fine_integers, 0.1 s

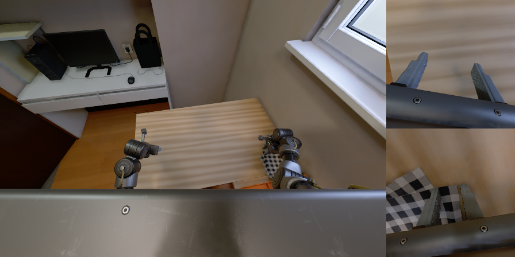R 457 -494 14, -4 0 -100, 100 -7 -4, 32. L 419 234 146, 42 -3 -91, -17 -98 -5, 70. Base. Head 0 58. Camera 118 1 844, 53 0 -85, 0 -100 0
45696,-49432,1360,-22753,-21246,480,3186,41902,23391,14600,-30458,2848,-6722,7005,0,0,0,1,10136

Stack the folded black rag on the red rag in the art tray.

45608,-49442,1139,-22741,-21256,466,2890,41943,23342,14588,-30457,2850,-6712,7005,-2,0,-2,-4,10135
